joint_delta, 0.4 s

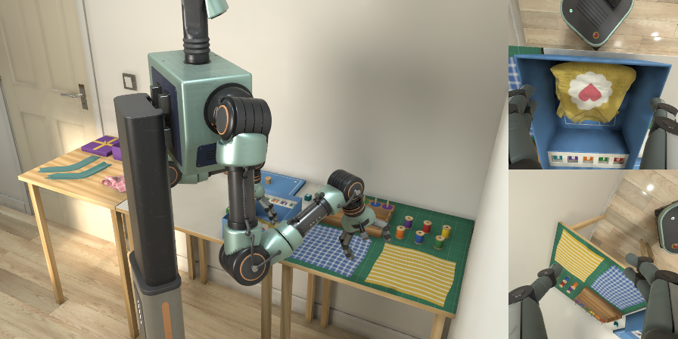R joints -11 12 128 10 -91 -153, 434 -269 1049, 42 0 -91, -85 34 -40, 92, tips 0 -55 146, 12 54 147, -12 54 147. L joints -20 -2 112 -2 -92 -53, 308 228 900, 0 0 -100, -61 79 0, 126, tips 0 88 137, 12 -87 138, -12 -87 138. Torso joints 916. Base. Camera -313 -1114 1819, 38 81 -44, 91 -42 0

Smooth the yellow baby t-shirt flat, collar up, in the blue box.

R500500500500500500501t500500500i500500500m500500500 L503502446501552503500t500500500i500500501m500500500 B500500500
